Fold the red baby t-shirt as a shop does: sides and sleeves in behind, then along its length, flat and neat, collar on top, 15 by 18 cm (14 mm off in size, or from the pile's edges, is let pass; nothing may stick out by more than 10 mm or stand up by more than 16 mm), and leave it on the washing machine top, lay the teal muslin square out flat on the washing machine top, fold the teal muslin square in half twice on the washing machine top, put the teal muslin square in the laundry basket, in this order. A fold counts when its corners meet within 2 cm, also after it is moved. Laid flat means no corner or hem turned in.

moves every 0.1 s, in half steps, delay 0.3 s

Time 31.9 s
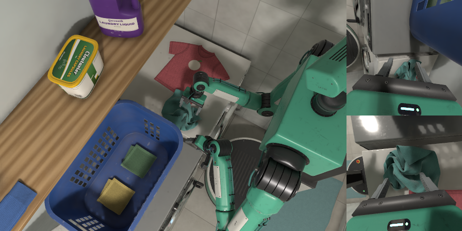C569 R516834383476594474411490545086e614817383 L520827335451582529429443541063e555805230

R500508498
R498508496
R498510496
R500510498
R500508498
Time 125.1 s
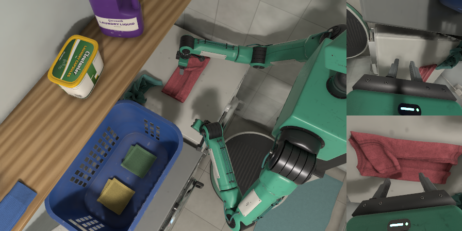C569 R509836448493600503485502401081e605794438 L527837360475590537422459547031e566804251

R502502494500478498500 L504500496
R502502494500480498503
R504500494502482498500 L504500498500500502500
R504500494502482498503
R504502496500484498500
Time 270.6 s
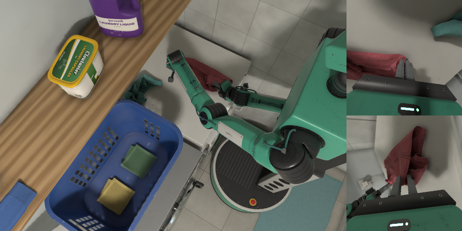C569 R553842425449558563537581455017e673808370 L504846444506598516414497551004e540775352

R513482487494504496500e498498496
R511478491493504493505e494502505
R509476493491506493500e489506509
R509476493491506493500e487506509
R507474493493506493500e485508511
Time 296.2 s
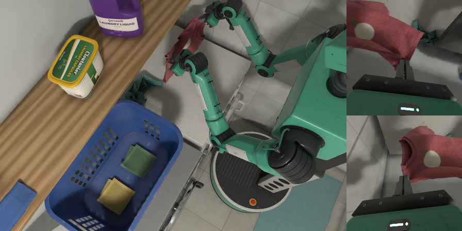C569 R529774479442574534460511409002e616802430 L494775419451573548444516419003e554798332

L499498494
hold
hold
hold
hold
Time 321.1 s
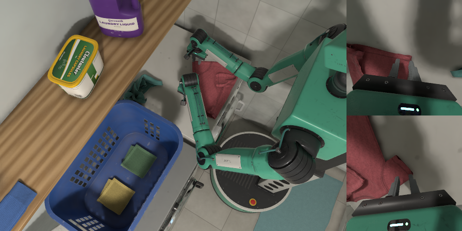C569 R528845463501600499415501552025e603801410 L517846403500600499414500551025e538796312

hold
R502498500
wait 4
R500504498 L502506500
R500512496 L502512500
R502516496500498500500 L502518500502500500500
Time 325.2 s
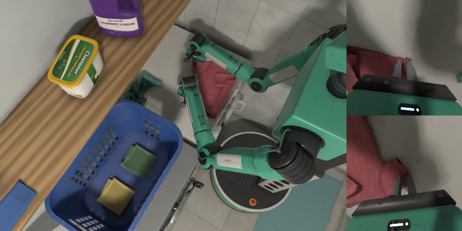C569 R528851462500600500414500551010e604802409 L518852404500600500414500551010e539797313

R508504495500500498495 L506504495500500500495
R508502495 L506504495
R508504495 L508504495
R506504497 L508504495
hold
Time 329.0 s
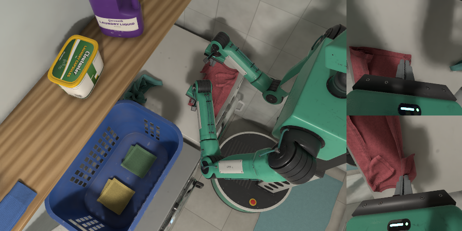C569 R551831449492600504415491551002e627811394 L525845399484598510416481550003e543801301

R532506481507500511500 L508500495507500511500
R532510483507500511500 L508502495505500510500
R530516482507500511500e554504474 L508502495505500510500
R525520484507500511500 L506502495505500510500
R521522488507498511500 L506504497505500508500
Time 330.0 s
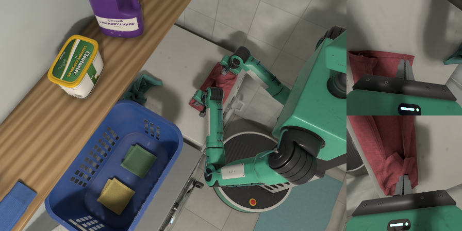C569 R565839440472595516419468549002e653813379 L529847397466592520421460547003e546804293

R506520497505500508500 L502504498503500506500
R504518498503500506500 L502506498
R502510498502500504500 L502502498502500502500
L502500500
hold
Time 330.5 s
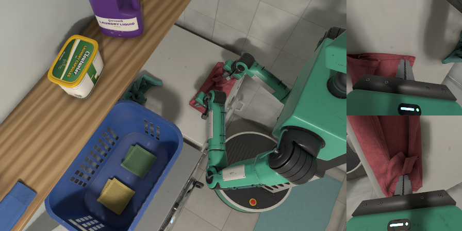C569 R567844439466592520421461547002e660811375 L529848397461589523423455546003e548805291

hold
hold
R502496498504500504500 L504494496502500502500
R504494498507500509500 L509492493503500506500
R506494497509500511500 L513492491503500508500
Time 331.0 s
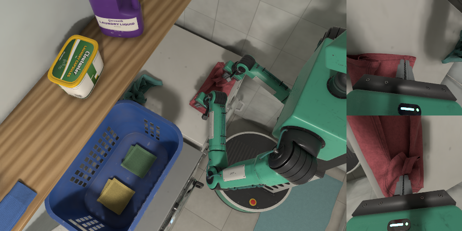C569 R567845439465591520422460547002e660811375 L529849397461589523423455545003e548805291

R504492496509500513500 L515492491505500508500
R504494496509500515500 L517494491505500508500
R504496496511500517500 L517496489505500510500
R506500497511500517500 L517498489505500510500
R506500497509500515500e537490493 L517500489503500508500
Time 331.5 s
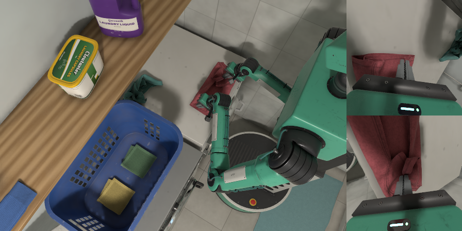C569 R567843439456586526426449544002e667810371 L532847395455585527426448543003e550806288

R504498498507500513500 L515502491503500506500
R504498498507500511500 L511502493504500504500
L506500497
R502498496502500504500
hold
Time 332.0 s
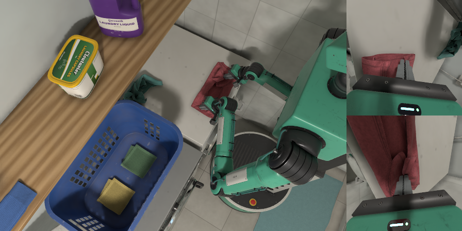C569 R568843439446577533433437540002e675807368 L535847393450581530430442541003e552807284

hold
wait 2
R502500500
R502500502
hold
hold
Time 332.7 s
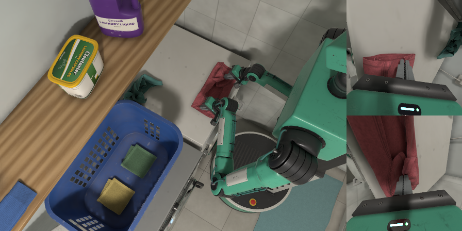C569 R569844438445576534435435539002e676807368 L536847393450581530430441541003e552807284

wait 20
R504496496500498500505 L506498497500502502504
R506494495498498498512 L510496495500502502510
R510492495496500496500 L511492493500500498500
R513490493496500496514 L511490493498500496513
R513490493497500494500 L511488493496500496500
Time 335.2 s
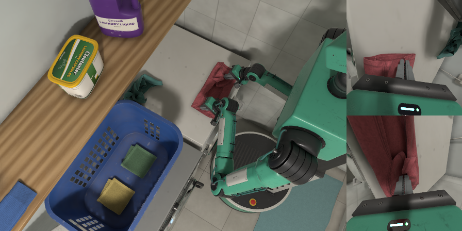C569 R569843438445577532433436539014e676807368 L537847392449581530431441542013e553807283

R513488491495500492504 L513488493497500494504
R513486493495500492500 L515484493497500492500
R515484491495500490500 L515484491495500492500
R515482491493500487500 L515482491495500492500
R513480491493500487503 L515480491495500492500
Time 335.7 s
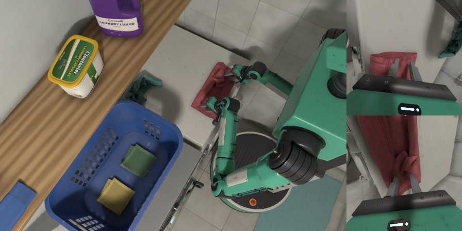C569 R573840436451582529429443542032e676807367 L540844391454585528427447543030e553807283

R513480493493500487500e489508517 L513480493493500491500
R513480493493500487500e492510527 L513480493493500489503
R508480497493500489500e488512527 L508478495495500490500
R504482498495498490500e480510520 L504478496495500492500
R502482500497494490500 L500480496495500494500
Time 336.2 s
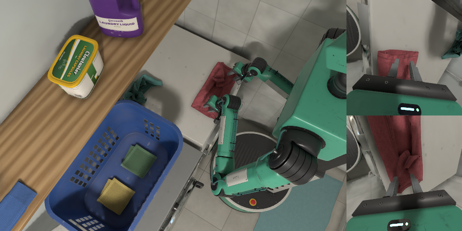C569 R576835434460589524423454545035e673808370 L543839389462590523423456546033e552807285

R502482500499494492500 L500480494497500494500
R502482500499494492500 L499480492497500494500
R502482500499492492500 L497480490496500496500
R500482502499492492500 L495482488496500496500
R500484502499494492500 L493482487496500496500
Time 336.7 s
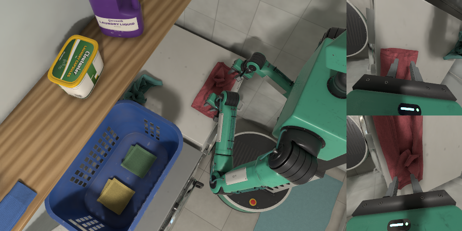C569 R576831435467592520418462542035e668810375 L542834387468593519421462548033e551806287

R500486504499494494500 L493482485497500494500
R500486504499494494500 L493482485
R500486504499494494500 L493486483498500496500
R500488502499494494500 L493484485496500496500
R498490502499496494500 L493486485496500496500
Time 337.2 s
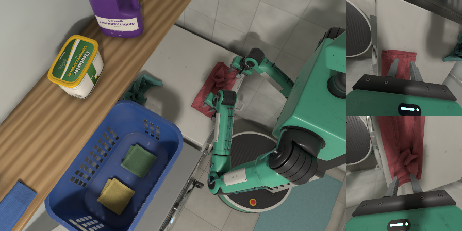C569 R576828435471594517413467538035e664812380 L541830384472594517419467549033e549805286

R498490504499496494500 L493488487498500496500
R498490504498496496500 L495490488498498496500
R498492502498496496500 L495490488
R500496500
L500496496
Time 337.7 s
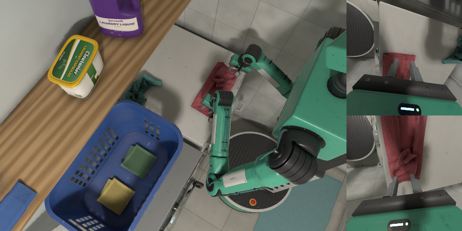C569 R575825436476596514410472534035e659813385 L538827381475596515418471549033e547804285

hold
R502498500
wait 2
R498500502500494500500
R494500503498488498500
R490500505498484496500
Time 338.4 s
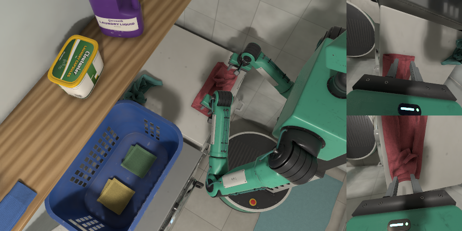C569 R574825437477596514410473533035e658813386 L538826380476596514418472549033e547804284

R487502507497484494497
R485504507497482494500
R485506507497478494500
R485508507497476494500
R483510507497476494500
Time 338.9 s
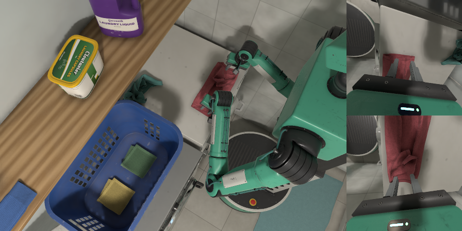C569 R571826438479597509405478521032e655814392 L538826380476596514418472549033e547804284

R481512508495476494500
R481514506495474494496
R481514506495474494500
R483516507497474494500
R481518506495474494500
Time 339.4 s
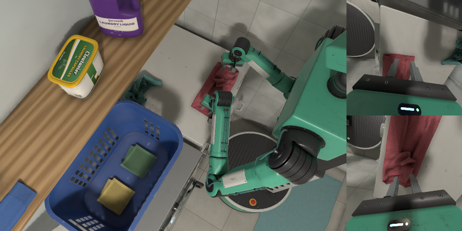C569 R566829440484599501401484499028e650814402 L538826380476596514418472549033e547804284

R481524506492474495500
R479528506492474495500
R482530504494476496496
R486532503494476498500
R490532501494480498500
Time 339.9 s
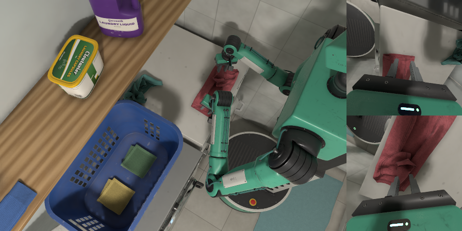C569 R561835442491599492403489476028e645814411 L538826380476596514418472549033e547804284

R496530498496486500500e499498518
R500528496498494500500
R502526498
R502520498
R502512498
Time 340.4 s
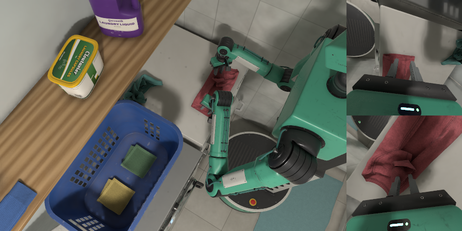C569 R558844442494599487408490462024e645813415 L538826380476596514418472549033e547804284

hold
hold
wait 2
R502498494
R505496488
R509496485
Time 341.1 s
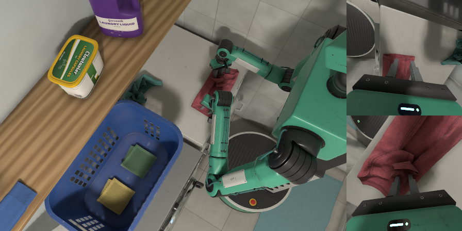C569 R558847442494599487408490463024e645813415 L538826380476596514418472549033e547804284

R511496483
R512496481
R512496479
R514496479
R514496481
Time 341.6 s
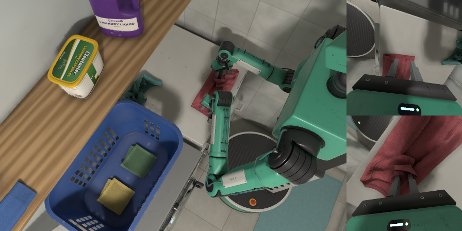C569 R560846439494599487408490463024e648814412 L538826380476596514418472549033e547804284

R514496481
R513496483
R511494485
R509496489
R507498493
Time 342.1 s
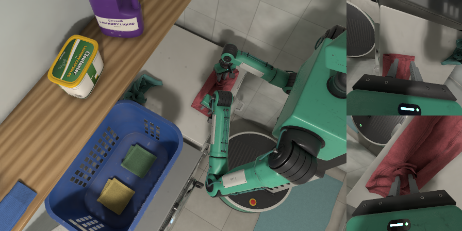C569 R563845434494599487408490463024e651814409 L538826380476596514418472549033e547804284

hold
hold
hold
R504498494500502500506
R507498487500502500512
R511496483
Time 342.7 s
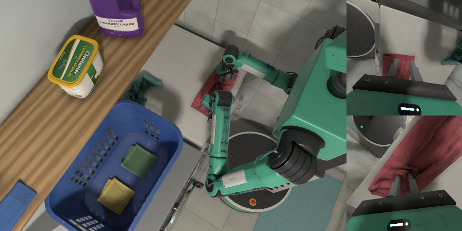C569 R564845433494599487408490463024e652814408 L538826380476596514418472549033e547804284

R513494485500500500504
R513490487
R511482489502498500500
R509478493504496502500
R506476499507494507500
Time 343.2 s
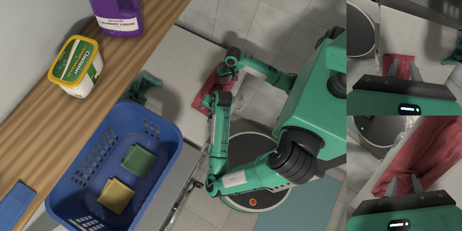C569 R567844429494599487407490463040e655814406 L538826380476596514418472549033e547804284

R506476502509492507500
R506476504509492507500
R505476506509494507500
R507474509510494505500
R507474509508494505500
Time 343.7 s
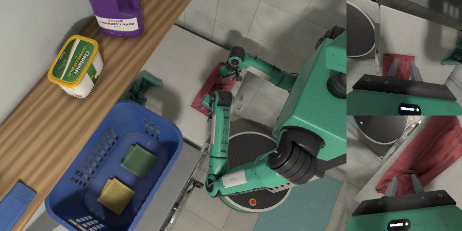C569 R568838429490599493410488458040e658814407 L538826380476596514418472549033e547804284

R507476509508494505500
R507480509506496504500
R507484509506496504500
R503490506
hold
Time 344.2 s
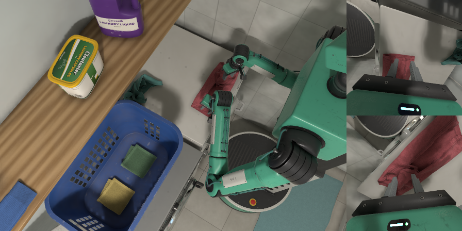C569 R570832432486599500413487453040e661814409 L538826380476596514418472549033e547804284

hold
R502498498
R500498498500500500496
R494500498500504498500
R486504497499510494494
R480508498499512492500
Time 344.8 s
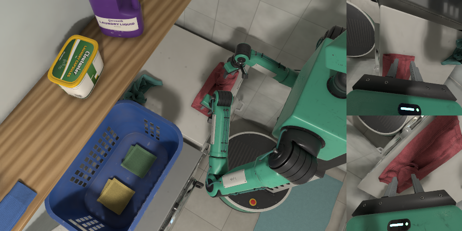C569 R570831433485599501414487451040e662814410 L538826380476596514418472549033e547804284

R476512498499514492493
R476514498499516492500
R478516496499518490492
R480518496499518490500
R482520497497518490500
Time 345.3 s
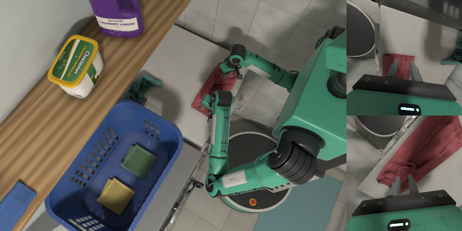C569 R565834432491600501409492460022e653814408 L538826380476596514418472549033e547804284

R484522497499514492500
R486526497499510494500
R490526497
R492526497500500500497
R496526496
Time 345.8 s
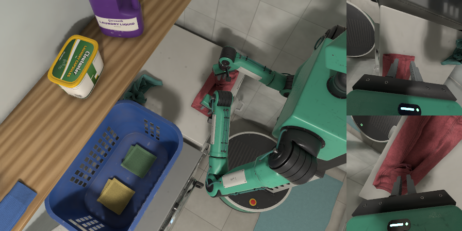C569 R560840432500600500403500475014e645814406 L538826380476596514418472549033e547804284

R500524496
R504520498
R504516498
R504510498
hold
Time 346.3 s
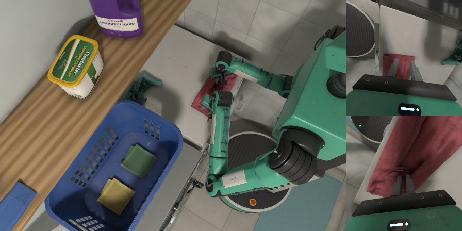C569 R558846431500600500403500475011e645814405 L538826380476596514418472549033e547804284

hold
hold
R504500496
R506500495
R511500493
R511498493500502502500
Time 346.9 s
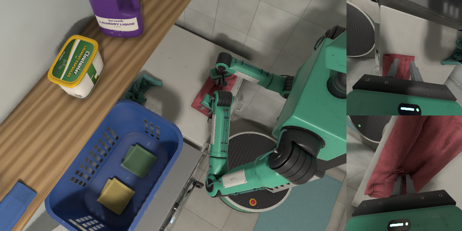C569 R559848431500600500403500475011e646814404 L538826380476596514418472549033e547804284

R513498493
R513498493
R513500493
R513500493
R511498493
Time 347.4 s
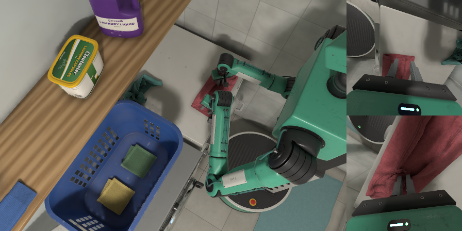C569 R561848430499600500403499476011e649815403 L538826380476596514418472549033e547804284

R508498495
R506500497
R504500498
hold
hold
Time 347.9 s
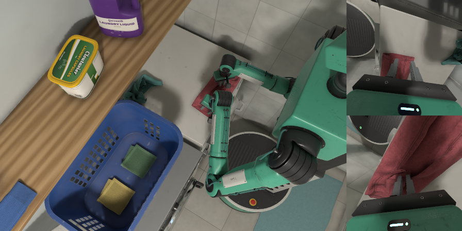C569 R563848428499600500403499476011e651815402 L538826380476596514418472549033e547804284

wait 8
R496498502502500500500
R489498507e487498515
R483498511
R481498512500498498500
R481498512
R481498510500500500500
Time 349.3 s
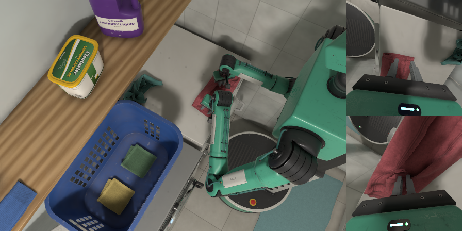C569 R562849429500600500403500476011e649814404 L538826380476596514418472549033e547804284

R483498511
R487500509
R492498505
hold
hold
